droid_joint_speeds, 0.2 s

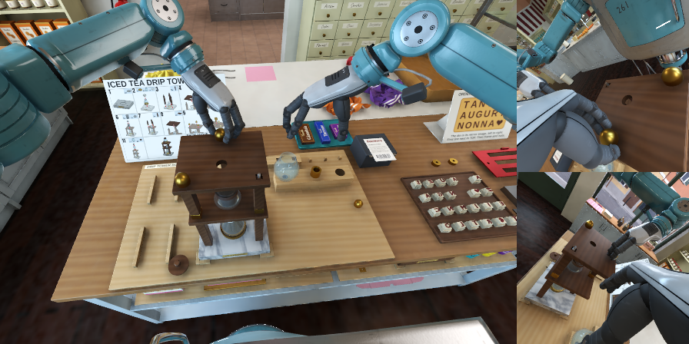R joints 78 49 -63 102 98 -73 -25, 466 -159 1122, 0 1 -100, 26 97 0, 90, tips 15 -7 124, 23 96 127, 7 100 125. L joints 94 12 -86 51 126 -90 -85, 504 38 1107, -1 -2 -100, 58 81 -2, 26, tips 16 -26 124, 23 -67 125, 6 -67 125. Torso joints 388. Base. Camera 119 -7 1439, 63 -6 -78, -10 -100 0

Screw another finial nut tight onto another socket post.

[0.01, 0.00, 0.00, 0.01, 0.00, -0.01, 0.01, 0.06, 0.000, 0.000, 0.000, 0.000, 0.000, 0.000, 0.000, 0.000, 0.000, 0.15, 0.88, -0.30, 1.61, -0.29, 1.63, 2.17, 0.70, 0.000, 0.000, 0.000, 0.000, 0.000, 0.000, 0.000, 0.000, 0.000, -0.005, 0.000, 0.000, 0.00]
